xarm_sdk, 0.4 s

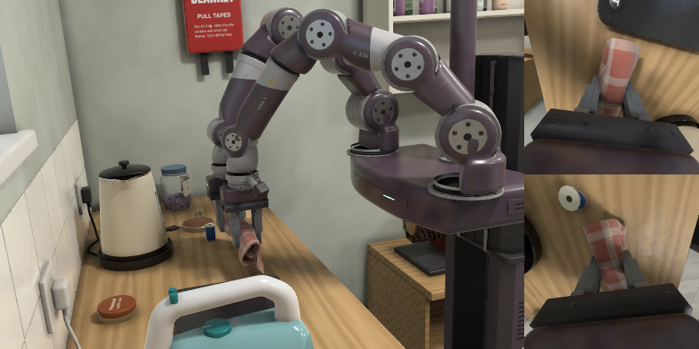R 442 -170 69, -1 0 -100, -100 -3 1, 39. L 429 -56 71, 1 0 -100, 100 3 1, 38. Base. Camera 624 969 478, -22 -94 -25, -97 24 -7
right.set_servo_cartesian([441.8, -169.6, 68.5, 179.4, -0.1, -88.5])
right.set_gripper_position(352)
left.set_servo_cartesian([429.0, -55.8, 70.6, 179.5, 0.3, 91.5])
left.set_gripper_position(342)
base.move(0.0, 0.0, 0.0)

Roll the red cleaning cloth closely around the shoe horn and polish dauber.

right.set_servo_cartesian([418.9, -170.5, 55.7, 179.5, -0.2, -88.4])
right.set_gripper_position(334)
left.set_servo_cartesian([406.7, -56.6, 57.4, 179.5, 0.3, 91.5])
left.set_gripper_position(327)
base.move(-0.1, 0.0, 0.0)
